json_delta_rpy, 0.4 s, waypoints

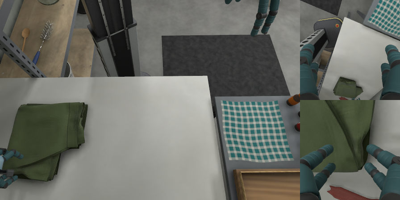R 291 -583 91, -13 9 -99, 79 -59 -16, 53, tips 19 -34 131, 19 35 131, -19 34 131, -19 -35 131. L 344 259 396, -2 -10 -100, 99 -15 0, 112, tips 18 66 131, 19 -67 131, -19 -66 131, -19 66 131. Base. Camera 588 -197 790, -35 20 -91, 51 86 0

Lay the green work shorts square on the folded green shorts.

{"right": {"position": {"x": -2.2, "y": -2.9, "z": -20.5}, "rotation": {"roll": -0.3, "pitch": -0.7, "yaw": -11.2}, "grip": 0.48, "thumb": {"thumb_x": 0.0, "thumb_y": 0.6, "thumb_z": 0.0}, "index": {"index_x": 0.0, "index_y": 0.5, "index_z": 0.0}, "middle": {"middle_x": 0.0, "middle_y": 0.5, "middle_z": 0.0}, "ring": {"ring_x": 0.0, "ring_y": -0.5, "ring_z": 0.0}}, "left": {"position": {"x": 0.1, "y": 0.1, "z": 0.0}, "rotation": {"roll": -0.1, "pitch": 0.0, "yaw": 0.0}, "thumb": {"thumb_x": -0.1, "thumb_y": 0.0, "thumb_z": 0.0}, "index": {"index_x": 0.0, "index_y": 0.1, "index_z": 0.1}, "middle": {"middle_x": 0.0, "middle_y": 0.7, "middle_z": -0.3}, "ring": {"ring_x": 0.0, "ring_y": -0.1, "ring_z": 0.1}}}
